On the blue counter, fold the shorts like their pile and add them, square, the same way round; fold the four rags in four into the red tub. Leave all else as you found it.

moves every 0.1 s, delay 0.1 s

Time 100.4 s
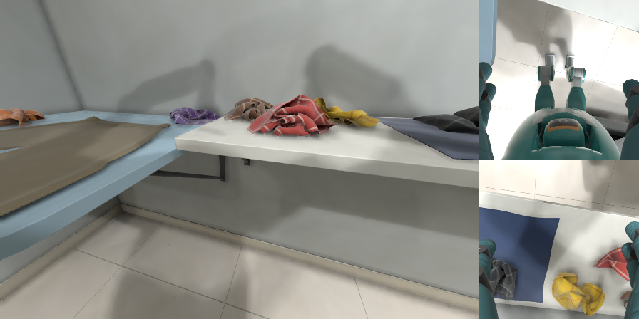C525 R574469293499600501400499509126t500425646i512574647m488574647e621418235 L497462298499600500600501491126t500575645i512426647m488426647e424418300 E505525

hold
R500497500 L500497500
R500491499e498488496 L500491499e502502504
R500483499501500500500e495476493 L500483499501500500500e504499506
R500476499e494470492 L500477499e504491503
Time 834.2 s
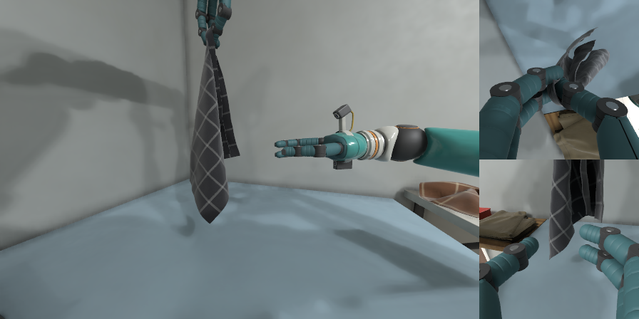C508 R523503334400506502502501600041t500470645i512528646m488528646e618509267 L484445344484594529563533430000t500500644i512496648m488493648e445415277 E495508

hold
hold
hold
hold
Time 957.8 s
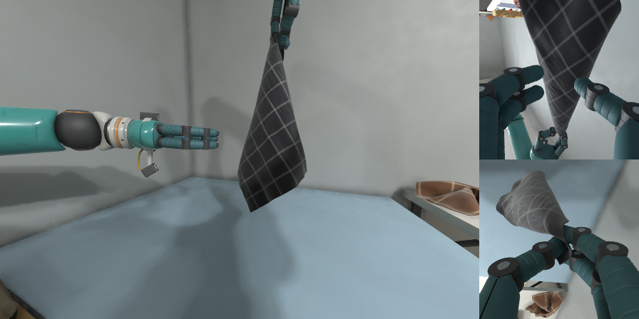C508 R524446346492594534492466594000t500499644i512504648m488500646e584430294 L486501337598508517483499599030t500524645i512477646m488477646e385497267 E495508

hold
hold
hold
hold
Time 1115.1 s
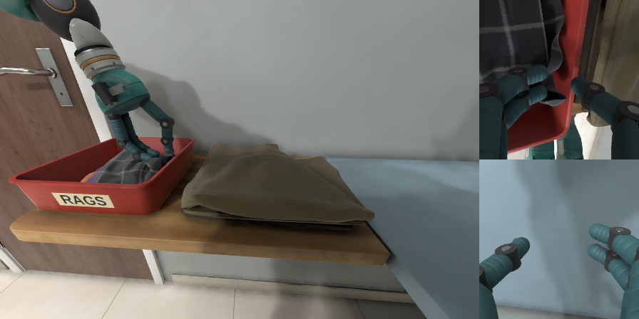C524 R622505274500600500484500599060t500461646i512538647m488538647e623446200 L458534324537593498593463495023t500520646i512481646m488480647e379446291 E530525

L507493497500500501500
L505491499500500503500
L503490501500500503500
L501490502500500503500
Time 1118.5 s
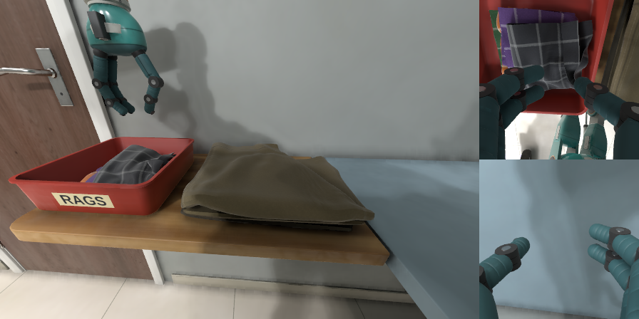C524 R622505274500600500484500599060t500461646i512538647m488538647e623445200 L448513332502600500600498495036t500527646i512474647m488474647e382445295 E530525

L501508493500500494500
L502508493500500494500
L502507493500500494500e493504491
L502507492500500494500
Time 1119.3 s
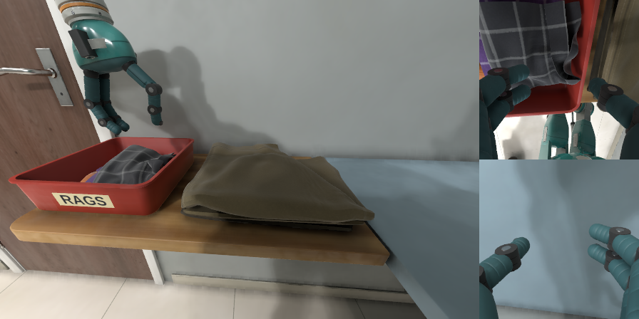C524 R622505274500600500484500599060t500461646i512538647m488538647e623446200 L450520325520598500598480495060t500539646i512463646m488463647e377446287 E530525

L501508493499500494500
L501508493500500495500
L502508492500500495500
L502508492500500494500
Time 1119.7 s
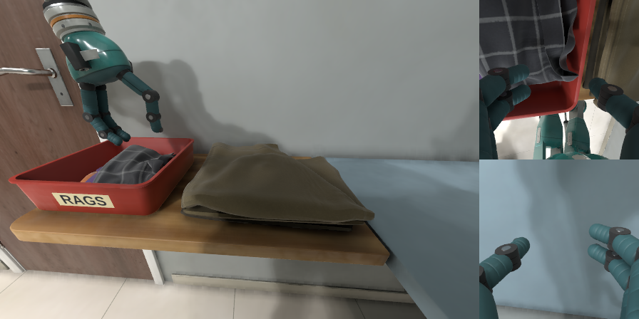C524 R622505274500600500484500599060t500461646i512538647m488538647e623445200 L451523322528596499596472496060t500539646i512463646m488463647e375446283 E530525

L501508493500500494500
L502508493500500495500
L503509494500500497500
L503509496500500498500
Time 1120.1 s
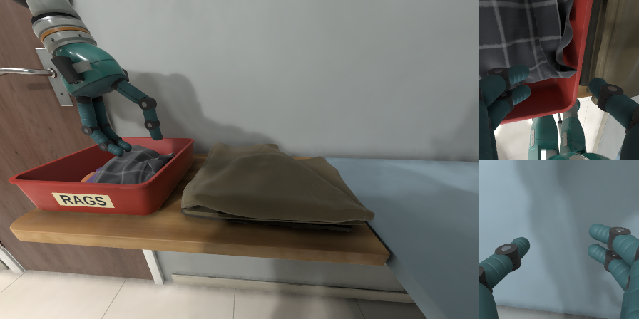C524 R622505274500600500484500599060t500461646i512538647m488538647e623446200 L452527319536593499593464495060t500539646i512463646m488463647e373447280 E530525

L503510497
L503510497
L503510497
L504509497
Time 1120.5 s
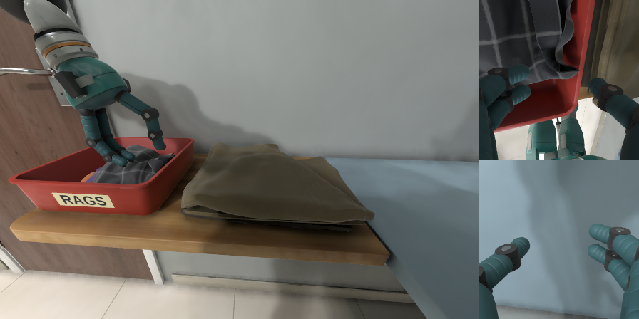C524 R622505274500600500484500599060t500461646i512538647m488538647e623445200 L454531317538593499592462495060t500539646i512463646m488463647e374446281 E530525

L507506499
L509504500
L511503501
L511502500
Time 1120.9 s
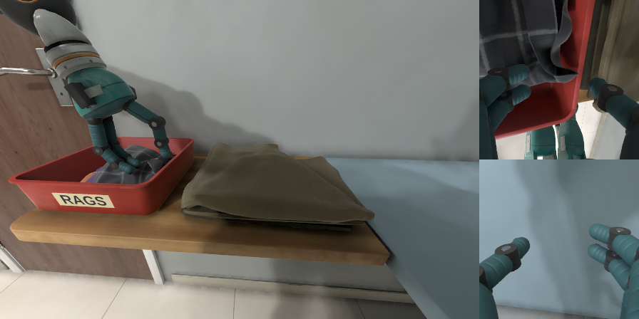C524 R622505274500600500484500599060t500461646i512538647m488538647e623446200 L456534316538593499592462495060t500539646i512463646m488463647e376447285 E530525

L508501500
L506501500
hold
hold
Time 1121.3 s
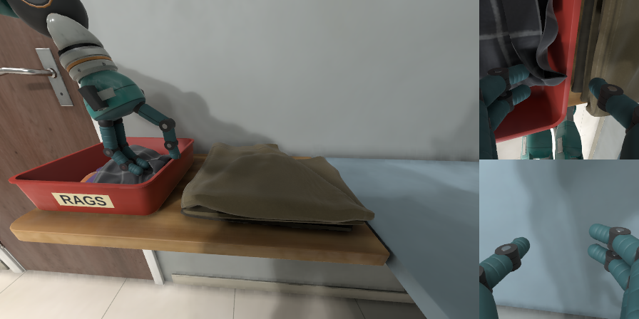C524 R622505274500600500484500599060t500461646i512538647m488538647e623445200 L460535316538593499592462495060t500539646i512463646m488463647e378447289 E530525

hold
L501500501500500501500
L503501501500500502500
L504502501500500503500
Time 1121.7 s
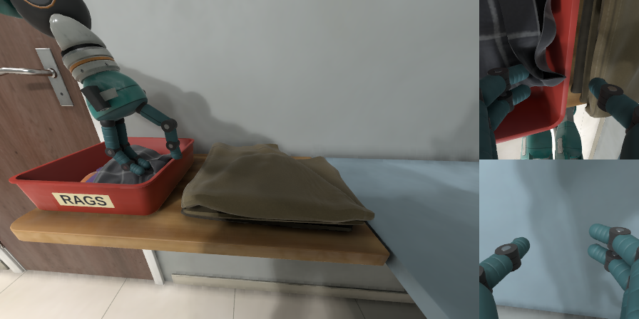C524 R622505274500600500484500599060t500461646i512538647m488538647e623446200 L461535317537593499593463496060t500539646i512463646m488463647e378447290 E530525

L505502502500500504500
L505502502500500504500
L504501502500500503500
L503500504499500502500
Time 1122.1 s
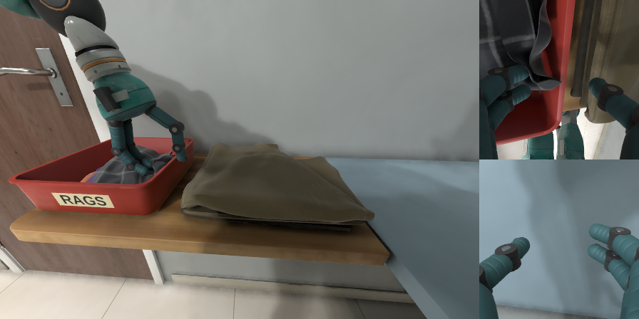C524 R622505274500600500484500599060t500461646i512538647m488538647e623445200 L463536317532595499595468495060t500539646i512463646m488463647e381447294 E530525

L501500505
L501500505500500501500
L501500505
L501499505500500501500
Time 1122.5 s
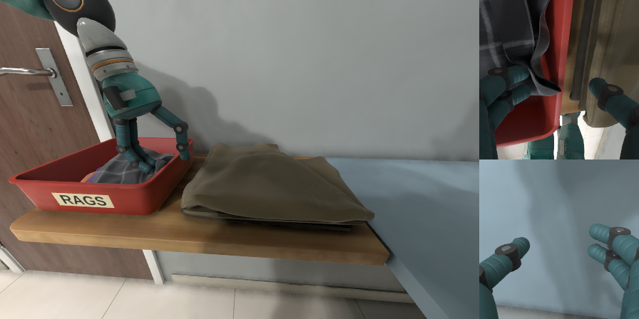C524 R622505274500600500484500599060t500461646i512538647m488538647e623445200 L463536319530595498595470496060t500539646i512463646m488463647e383448297 E530525

L501499505500500501500
L501500506500500501500
L501500506500500501500
L501500505
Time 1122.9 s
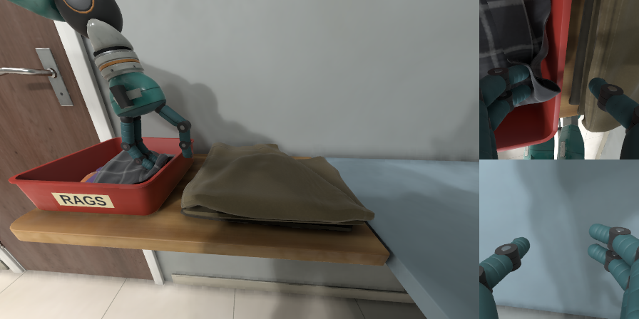C524 R622505274500600500484500599060t500461646i512538647m488538647e623446200 L464536322528596498596472496060t500539646i512463646m488463647e384448298 E530525

L500500505
L500500506
L500499506500500501500
L500500505
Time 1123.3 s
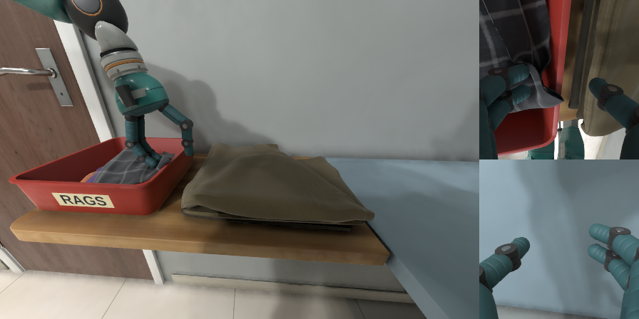C524 R622505274500600500484500599060t500461646i512538647m488538647e623446200 L464536324528596498596472496060t500539646i512463646m488463647e385448300 E530525

L500500505
L499500505
L500500505
L500500505
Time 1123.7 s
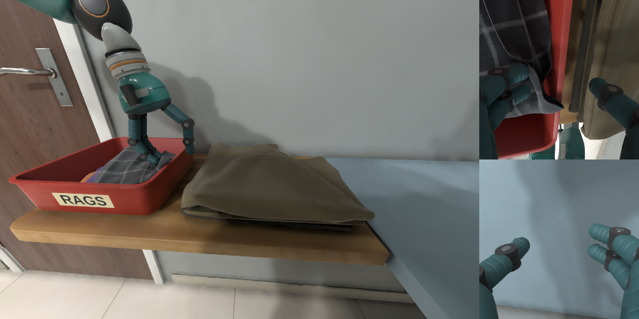C524 R622505274500600500484500599060t500461646i512538647m488538647e623445200 L464536327527596498596473496060t500539646i512463646m488463647e386448300 E530525

L500499506
L500499505
L500500503
hold
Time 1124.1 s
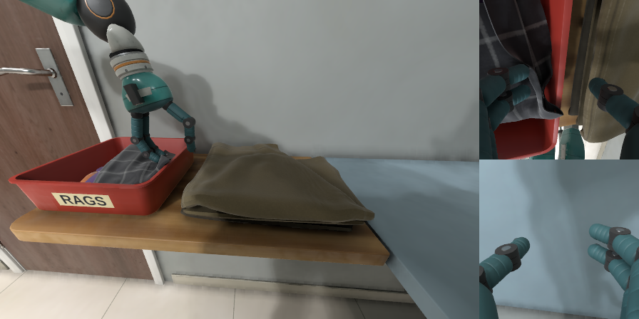C524 R622505274500600500484500599060t500461646i512538647m488538647e623445200 L464535329527596498596473496060t500539646i512463646m488463647e386448301 E530525

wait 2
L500500501
L500500502
L500500504
L500501505501500500500
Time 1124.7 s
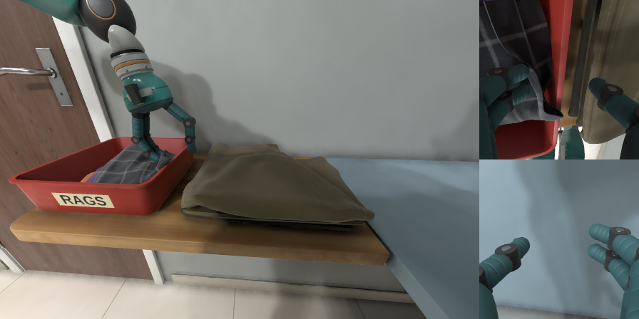C524 R622505274500600500484500599060t500461646i512538647m488538647e623446200 L464535329527596498596473496060t500539646i512463646m488463647e386448301 E530525

L500501505
L500501505
L501500505
L501500505
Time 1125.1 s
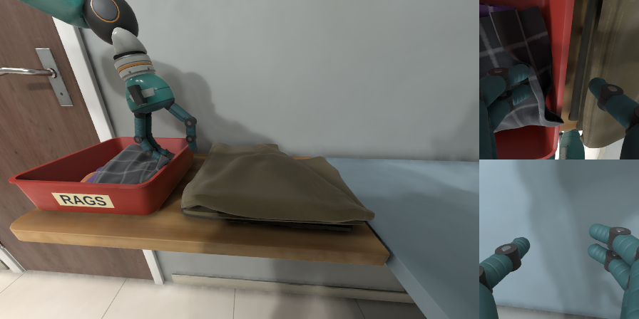C524 R622505274500600500484500599060t500461646i512538647m488538647e623446200 L464536332527596499596473495060t500539646i512463646m488463647e387448302 E530525

L500500505500500499500
L500501505
L500501505
L501501505
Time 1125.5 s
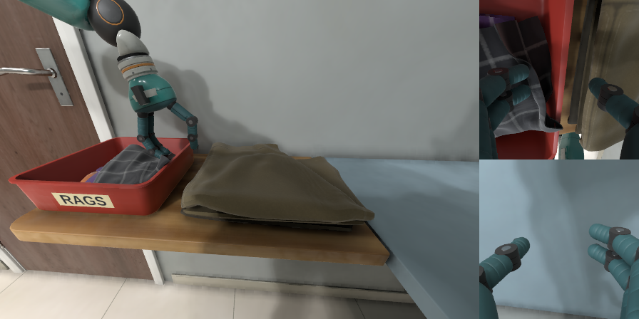C524 R622505274500600500484500599060t500461646i512538647m488538647e623445200 L464536334528596499596472495060t500539646i512463646m488463647e388449303 E530525

L501500505
L501500505
L501501505
L501501505
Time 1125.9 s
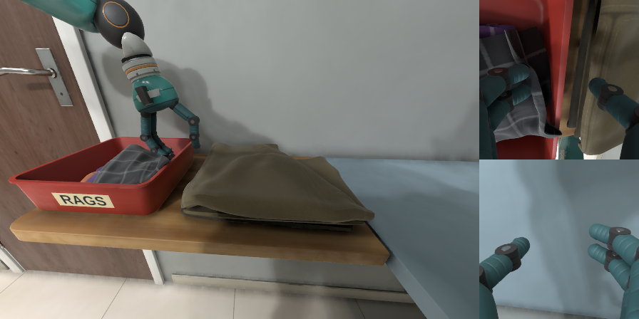C524 R622505274500600500484500599060t500461646i512538647m488538647e623445200 L464536336528596499596472495060t500539646i512463646m488463647e388449304 E530525

L502500504
L503499503
L503498502
L504498502
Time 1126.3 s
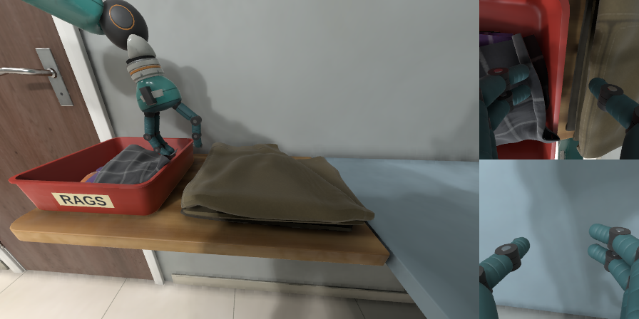C524 R622505274500600500484500599060t500461646i512538647m488538647e623445200 L465536338528596499596472495060t500539646i512463646m488463647e390449305 E530525

L504498501
hold
L501499500
L501500500
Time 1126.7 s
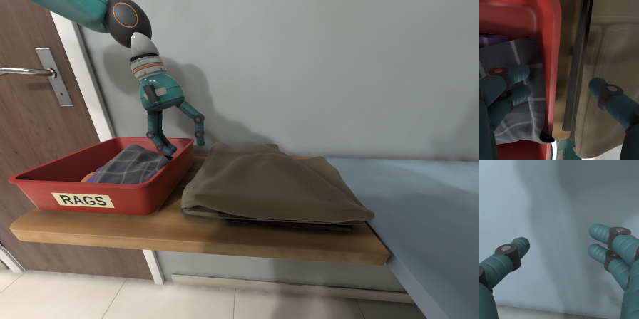C524 R622505274500600500484500599060t500461646i512538647m488538647e623445200 L466535338528596499596472496060t500539646i512463646m488463647e390449306 E530525

hold
hold
hold
L499497499500500501500t500508500i500491500m500491500
L499493499t500516500i500483500m500483500
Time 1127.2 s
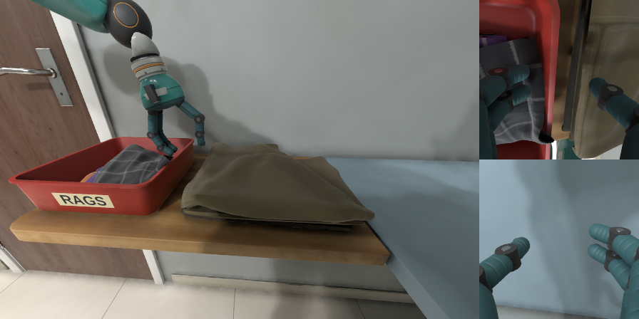C524 R622505274500600500484500599060t500461646i512538647m488538647e623445200 L467535338528596499596472495060t500540646i512462647m488462647e391449306 E530525

L499489499500500502500t500520500i500476500m500476500
L497487498500500502500t500518500
L496486498500500503500t500512499
L496485498500500503500
